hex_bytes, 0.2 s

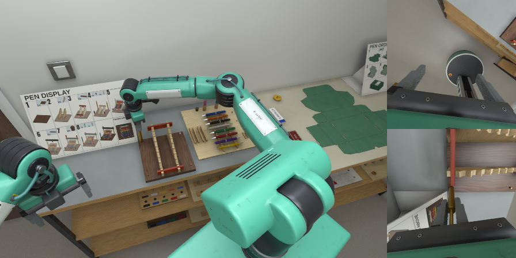R -219 789 700, 0 100 0, 45 0 -89, 16. L -304 584 245, 0 100 0, 78 0 63, 110. Camera 915, 3 75 66, 100 -4 0

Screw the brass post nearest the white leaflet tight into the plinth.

8008008007FE7FC8C3FFF800800800800800800000
